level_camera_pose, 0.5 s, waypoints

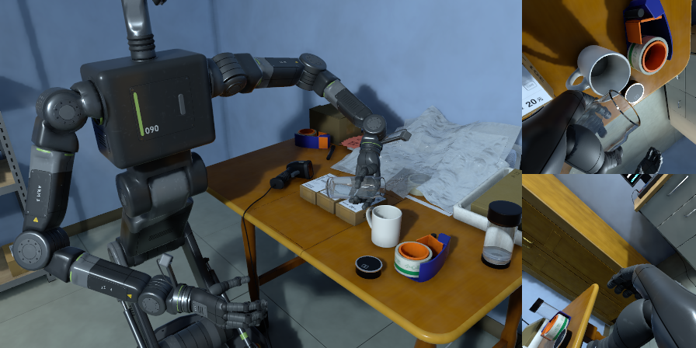R -62 655 779, 91 4 40, 41 0 -91, 81, tips 15 -1 124, 21 95 125, 4 94 125, -13 95 122, -28 96 107. L 233 570 1064, -59 10 -80, -26 -96 7, 34, tips 16 -26 123, 21 -89 127, 3 -62 126, -12 -73 121, -28 -81 109. Camera 725, -3 42 91, 100 7 0
R484664445591504540541500409081t500500500i500500500m500500500r500500500l500500500 L558642516441510420474404507034t500500500i500500500m500500500r500500500l500500500

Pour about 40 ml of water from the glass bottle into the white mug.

R484664445591504540541500409080l501500500 L558643515439510421480402503019t501474492i499506500m501513495l500504501
